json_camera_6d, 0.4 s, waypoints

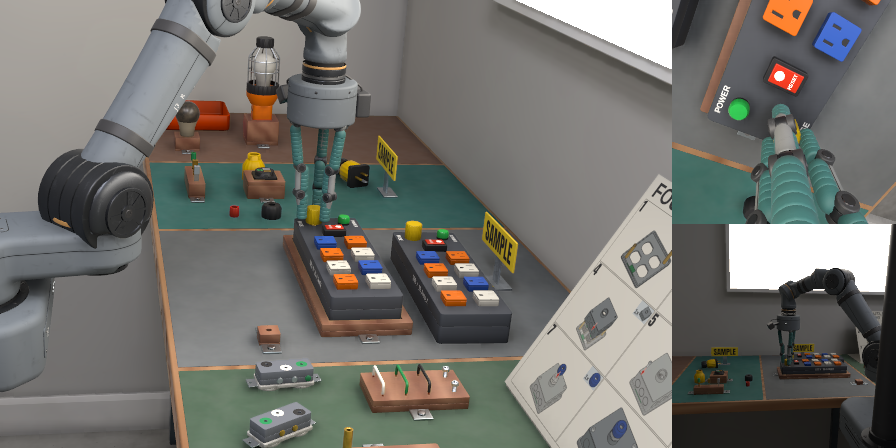R -32 -22 1592, -7 94 35, -16 33 -93, 24. Base. Camera 1425, 7 -94 -34
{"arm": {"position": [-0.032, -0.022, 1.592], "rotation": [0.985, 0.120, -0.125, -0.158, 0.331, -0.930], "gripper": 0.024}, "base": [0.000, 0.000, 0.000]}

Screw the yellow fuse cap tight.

{"arm": {"position": [-0.031, -0.022, 1.593], "rotation": [0.534, 0.335, -0.776, -0.842, 0.129, -0.524], "gripper": 0.000}, "base": [0.000, 0.000, 0.000]}
